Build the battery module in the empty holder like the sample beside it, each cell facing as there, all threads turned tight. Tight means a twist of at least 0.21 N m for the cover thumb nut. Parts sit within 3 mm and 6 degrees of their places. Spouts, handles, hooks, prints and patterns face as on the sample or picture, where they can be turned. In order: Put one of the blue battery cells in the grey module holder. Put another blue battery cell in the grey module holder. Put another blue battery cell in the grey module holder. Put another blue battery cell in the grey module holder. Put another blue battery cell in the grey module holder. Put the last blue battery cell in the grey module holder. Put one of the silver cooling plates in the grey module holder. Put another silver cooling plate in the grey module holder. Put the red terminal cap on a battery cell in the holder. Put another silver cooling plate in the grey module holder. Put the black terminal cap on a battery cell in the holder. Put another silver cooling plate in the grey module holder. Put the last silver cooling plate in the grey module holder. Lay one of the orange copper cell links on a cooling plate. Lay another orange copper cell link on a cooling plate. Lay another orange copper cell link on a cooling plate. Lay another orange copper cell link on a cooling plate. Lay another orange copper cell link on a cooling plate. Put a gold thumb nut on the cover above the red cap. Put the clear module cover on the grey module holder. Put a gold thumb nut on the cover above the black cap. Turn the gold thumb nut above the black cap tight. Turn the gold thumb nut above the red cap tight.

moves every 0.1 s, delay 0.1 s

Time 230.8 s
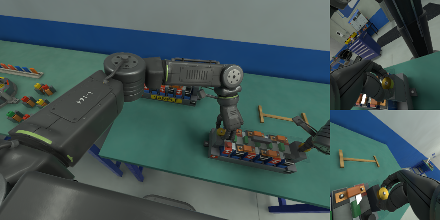C555 R618623296499600500590501543027t511519605i521558605m505559605r492536547l482535543e630551223 L551623310500600500465499594028t513481605i519440605m505442605r491464547l482465542e475565318 E512555

R500498497501436499500t501498500r500499504l500499503e491511450 L499498499500441499500t499503500r500501504l500501503
R501498498502439499500i499502500r500498504l501498505 L499498499500443499500m500499500r500502504l501502503
R501499499502443500500r500499504e496496483 L499499499499447499500r500500505l501501504e491452504
R501499500502447500500r500500504l500499502 L499499499499451498500e498457501
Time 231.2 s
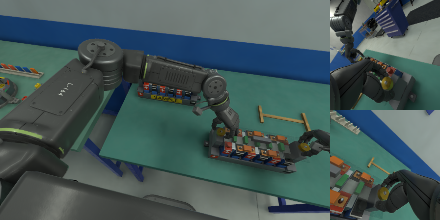C555 R618624296500600498538502593034t512516605i520562605m505563605r492534551l482534546e627557205 L551624311499600501414498551035t513484604i519437605m506437605r492466551l482467546e462558323 E512555

R501498500502450500500l500500501 L498499497499455499500r500500503e498481500
R501498500501451500500l500500501e504496511 L498498497499456499500l500500501e493510501
R499498500501447500500r500500501 L499499498500451499500r500500501l500500501
R498497501501440501500 L500498501501445498500
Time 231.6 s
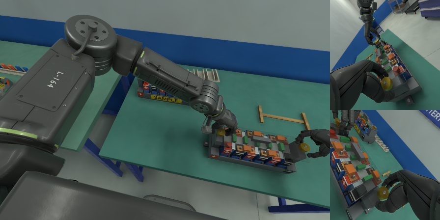C555 R619623296500600499477501597035t512516605i520563605m505564605r492534555l482533549e627555204 L550623310498600500400498498035t513485605i519437605m505437605r492466555l482467549e460549323 E512555

R498498501501436501500l500500501 L501499501501440498500e518527496
R498498501501436501500t501502500i500498500m500498500 L501498501501440499500t500498500i500502500m500502500e531517493
R498498500501453501500t501505500i500495500m500495500 L500498500501456499500t500495500i500505500m500505500
Lt500495500
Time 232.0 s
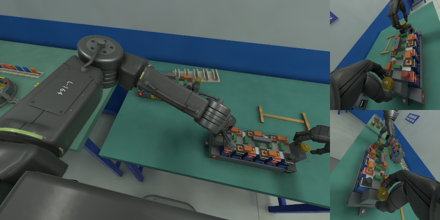C555 R619623296501600500418501557035t512516605i520563605m505563605r492534556l482533550e629554216 L551623311500600499424500436035t513485605i519438605m505438605r492466555l482467550e464559322 E512555

R497499498500491500500t500505500i500495500m500495500 L498499499501492500500t500495500i500505500m500505500
R497498498t499500500i500499500m501500500 Lt500497500i500501500m500501500
R498499499t500509498i500496499m500496499r500500499l500500499 Lt501487497i500505498m500504498r500500499l500499499
R499499499500503500500t502519494i499491497m500492497r500500497l501500498 L499500499500503500500t502477492i499512496m500510496r500500497l501500498
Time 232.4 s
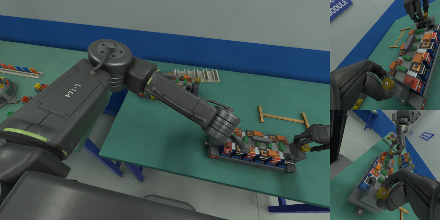C555 R618623296500600500407500537026t512520605i520558605m505558605r492534556l482533550e630554222 L551623311501600500439501421026t513480605i520442606m505442605r492466555l482467550e468560321 E512555

R499500499500521500500t502515496i500494498m500494498 L499500499500519500500t503474490i499514496m500512495
R499499499500542500500t502515496i499494498m500494498l501500498 L498500499500539500500t503476491i498512497m500511496l501500498e480486505
R498499499500559500500t502516495i499492498r500500498l500500498 L498499500500554500500t502476491i498512497m500512496r500500498l501500498
R499499499500564500500t503518494i499491498m500492497r500500498e492503458 L498500499500559500500t500478492m500511496r500500498
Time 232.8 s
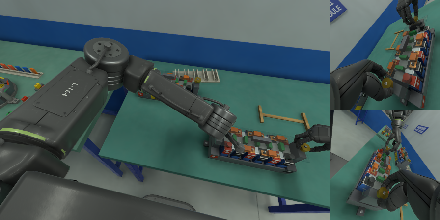C555 R619623296500600500417500556022t512522604i520557605m505557605r492534553l483533548e629554217 L551624310500600500425500434021t514478604i520444605m505444604r492466553l483467548e465558322 E512555

R499499499500561500500t503520494i499490498m500491497r500500498l500500498 L499500499499556500500t499481494i499511497m500510497r500500498l500500498
R498499499501555500500t504521493i498489497m499490496r500500498 L499499500499550500500t498485496i499509498m500508498r500500498l500500498
R498499499501550500500r500500498l500501498 L500499501500546499500t498488497i499508498m500507498r500500498e501497500
R498499499501551500500t503519494m499491497r500500498e499501496 L500498501500546499500t498489497m500506498r500500498l500499498e494535500
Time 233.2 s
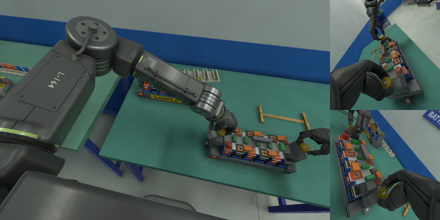C555 R619623296500600498475502597021t512523604i520557605m506557605r492534551l482533546e627555204 L551624310498600500400498496021t515477604i520444605m505443605r492466550l482467545e461548323 E512555

R498499500501553500500t503517494i499490497m500492497r500501498l500501498 L499499500500549499500t496491497i499507498m500505498r500499498
R499499500501558499500t504515495i499491497m500492497 L498499500499554499500t493491498i499506499m500504499
R500499500501562499500t506514496i499492498m500492497 L499499499499558499500t491491497i499507498l500499499
R500498500501553499500r500501499l500501499 L499499499499550499500t491488497i499509498m500506498r500499499
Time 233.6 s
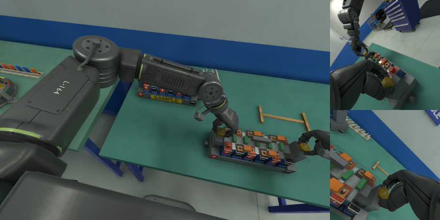C555 R618624296499600499537501593021t509523603i521556605m505558605r492534548l482534544e627555205 L551624311499600501413498550022t519477604i520443605m505444605r492465548l482466543e461560322 E512555

R500498500501537499500t508514496 L499499499499535499500t489488496
R500498499500523499500i498494498 L498499498499522500500t495488497l500499500e518501495
R499498498500517499500t508516496i498495499m500493498r499501499 L497499497500515500500t496489497m501504498r499499500
R499498498500515500500 L497499497500514500500
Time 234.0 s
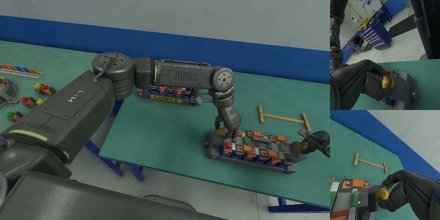C555 R618623296500600501577500563022t509521604i521555605m505557604r492535547l482535543e629555214 L551624311500600500446500584022t514478604i520441606m504445605r492465547l482465543e469566319 E512555

R498499500500514500500 L497499498500514500500t495489497m501503499
R498499501499514500500t507515496i498492498m500496499 L498499499500513500500i499506498
R498499501499514501500t507513497m500497499e502496519 L499499500500513500500
R495501502499514501500t508512497i499493498e501487524 L499499500500513500500t496489497e510499495
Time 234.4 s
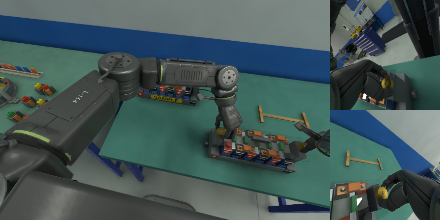C555 R619623296500600501587499549021t510523604i520557605m505555604r491536547l482535543e629555220 L551623311500600500460500592022t513479604i520444605m505444605r491464547l482465543e473566319 E512555

R497500501500513501500t507508498i499495499m500498499 L500499500500512500500t497492498i500504499m500503499
R500499499500509500500t502502500i500498500m500498500e500480519 L500499499500508500500t498498500i500502500m500501500e511502496
Rt500499500i500501500m500499500 Lt498501500i500499500m500499500
R500499499499501500500t500499500m500500499 Lt498502500m500498500
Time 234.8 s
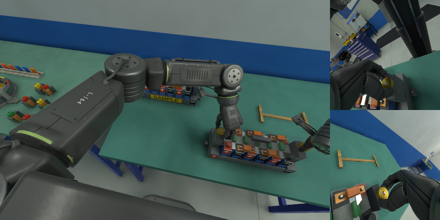C555 R618623297500600501594500535022t509522604i520557605m505557605r491536547l482535543e630551226 L551623311500600500473500596023t515479605i520443605m505444605r491464547l482465543e477566318 E512555

R499500499499495500500t501499500i500502500m500501500e501503495 L499500499500495500500t498502500i500499500m500498500
R498500499499475500500t501498500i500503500m500502500 L498500499500475500500t499502500i500498500m500497500e480496509
R498500499500454501500t502495500i500505500m500505500r500500501l500500501e497528447 L498500499501454500500t499504500i500495500m500496500r500500501l500500501
R498499499500439500500t503495500m500504500r500499503l500498502 L498499499500439500500l500502502
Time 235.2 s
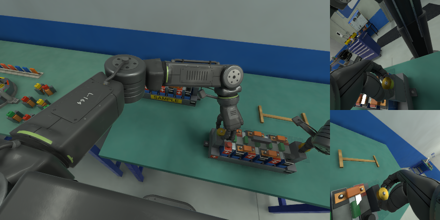C555 R618623296500600500591500542026t509520604i520559605m505558605r491536547l482535543e630551223 L551623310500600500466500594028t513482605i520441606m505441605r491464547l482465543e475566318 E512555

R499497498501438499500t504504500i500496500m500497500r500498509l501497507 L498498499500439499500t500494500i500505500m501504500r500502508l501503507
R501498498502457499500t503511501i500489500m500489501e493505469 L498498498499457498500i500509500m501511500
R501498499502478500500t501505500i500495500m500496500e498493489 L499498499499478498500
Rt501508498i499498499m500498498r500500501l500500501 Lt500498499i500502499m500500499
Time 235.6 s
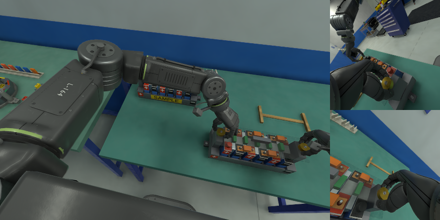C555 R619624297500600499544500590025t512521604i520558606m506558605r491534554l482532549e627559205 L551624311499600501415499552025t513480605i520442606m505442606r491466554l482468549e462560323 E512555

R499500500t501521493i498493497m499493496r500500497l500501498 Lt502484496i499506498m499505497r500500499l500499499
Rt502532486i498487495m499488494l501500498 Lt504471489i498512495m499511494r500500497l500500498
R499499499500506500500t502530487l501501498 L498499499500506500500t505466485i497517494m499515493l501500498
R500499500500525500500t502532486i499484495m500486494r500500498l501501498 L499499499500525500500i497518494r500500498l501500498
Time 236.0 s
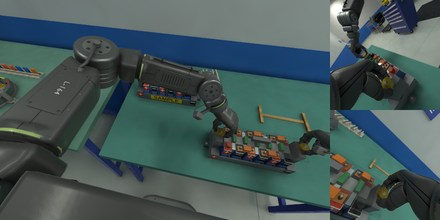C555 R619624296500600500539500592021t514523604i519557605m505557604r491534553l482533548e627557204 L551624311500600500412500547022t512478604i520444605m505444605r491466554l482467549e461559323 E512555

R500499500500542500500t502531487r500500498 L499499499500543500500m500516494r500500498l501499498
R500498500501542499500m500485494r500500498l500500498 L499499498500542500500i498519493r500500498e526518492
R500498499501530499500t505531486i497487495r500500498l500500498 L499499497499530500500t501469486i498521493m500514494r500500498l500500498
R501498498500520499500t509532486i497489496r500500498 L497499496500519500500
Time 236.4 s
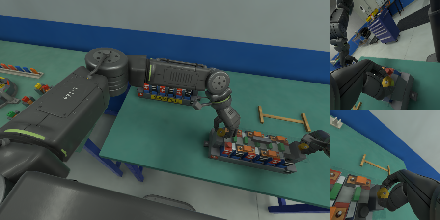C555 R618624296499600500569501572020t508523604i521554604m507557604r491534551l482534546e629556211 L552624311500600500435500576020t518476604i519442606m505446605r491466551l483467547e466565320 E512555

R501498497500515499500 L496498496500515500500t494469486r500500498l500500498
R501498497500515499500t513532486m497484494r500501498l500501498 L496499497500514500500
R501498497500514499500 L496499497500514501500t492470486i500522492m501511495r500499498l500499498
R501498497500515500500t514532485 L496499497500514501500
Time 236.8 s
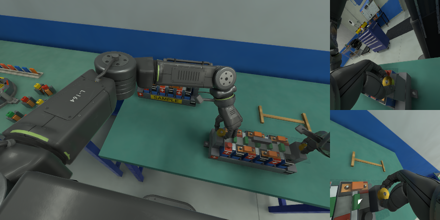C555 R618623296500600500583500556019t505523604i521553604m507558605r492534549l482534544e629555216 L552623310501600500451501587019t520476604i518442606m504447604r492466549l482467544e471566318 E512555

R501498497500514500500 L496499497501515500500
R498500498500514500500t515532485r500501499e501492521 L496499497501515500500t491470486r500499499l500499499e515497496
R499499498499514500500e500481525 L496499497501514500500i495520493e511496496
R502498496499511499500t515531485i497489496m498482492e500479521 L496498497500510501500e510499496
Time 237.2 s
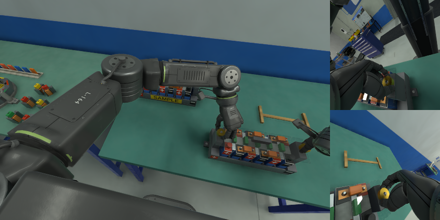C555 R618623296499600501590500543019t507524603i521553604m506559605r492535548l482535543e629554221 L552624310501600500466501594018t520476604i523443606m504447605r492465548l482466543e475566317 E512555

R503498496499507499500 Lt490470486r500499499e506501497
hold
Rt514532485m500484493 Lt488470486
hold
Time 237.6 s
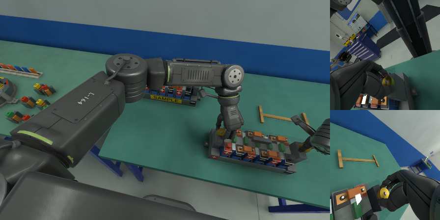C555 R618623296500600500594500535019t509523604i521553604m503557605r492536547l482535543e629549226 L551623310500600499473501596019t519476604i520442606m503447605r492464547l481465542e477566316 E512555

Rt512527489i497490496m501488495 Lt493474489i498517494m501510495
Rt505511498i499496499m501495499 Lt496490497i499507498m501504498
Rt500499500i500501500m499500500 L497499497t501500500i500499500m501500500
Rt500499500m499501500 L497499497501501500500t501501500m501499500
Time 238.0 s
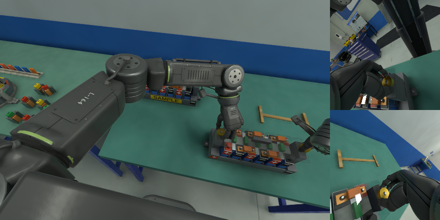C555 R618623296500600500594500535020t509523604i522553604m504557605r492536547l482535543e629548226 L551623310500600499473501596019t518476604i521442606m503447605r492464547l482465542e477566316 E512555

R500499497500498500500t500499500i499502500m499502500e501506496 L496499497501498500500t500501500i500498500m500498500
R498499498500480500500t500499500i499502500m500503500e500517473 L496499498501480500500t499501500i500498500m500497500
R497500499500458501500t500496499i500504500m500506500r500500501l500500501 L497500500500458500500t499504500i500495500m500495500r500500501l500500501
R498500499500441500500t502495500i499506500m501505500r500500503l500500502e494523439 L498500500500441500500t496507500m501492500r500501504l500501503e455488515
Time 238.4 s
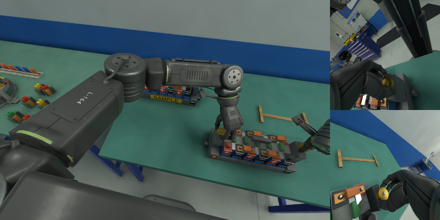C555 R618623296500600500592500540026t509520604i522557605m503559605r492536547l482535543e630551224 L551623310500600500468500595025t519479605i520440606m503444605r492464547l482465542e475566318 E512555

R499498498501436500500t504503500i498502500m502499500r500498508l501498507 L498499500500436500500t493498500i499505499m503498500r500502509l501502507
R502497498502452499500t504510501i498501501m502491501 L499498498499453499500t494494500i499511499m502499500e475473508
Rt502504500i499499500m502499500e497498483 L499498498499475498500t497489500i500512500m501500500
Rt502512497i499492499m501496498r500501500l500501500 Lt500489498i500504499m500505499r500500501
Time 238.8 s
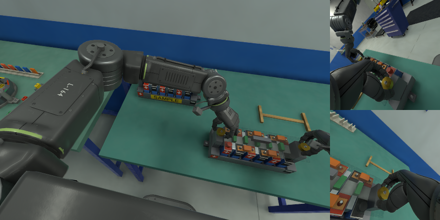C555 R618623296499600499546501589027t512521604i520561605m504560605r492534554l482533549e627557206 L551623311499600501415498553027t513480605i520442605m505439605r492466554l482467548e462559323 E512555

Rt502523491i499486496m500491495r500500498l500500498 Lt503477492i499508497m500511497r500500497l500500498
Rt503528488i499485496m500488495 Lt505467485i497514494m500516494
R499499500500502500500t504530487i499485496m499489496r500500498l500500498 L500499499500502500500l501500498
R499499500500520500500r500500498l501500498 L500499500500520500500t504468485i497518494m499515494r500500498l501499498
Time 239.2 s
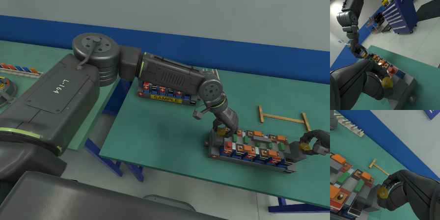C555 R619623296499600500539500592021t512523604i520557605m505557603r492534553l482533548e627556205 L551623311500600500412500547021t513477604i520444605m505443604r492466553l482467548e461557323 E512555

R499499500500541500500r500500498 L500499500500541500500r500500498
R499498501501544499500i497485495r500500498l501501498 L500499499499544499500r500500498l500500498
R499498501501533499500t507528487r500500498l500500498 L500499498499533499500t499469486i498519493r500500498l500500498
R500498500500521499500t511529487r500500498l500500498 L499499498500521500500
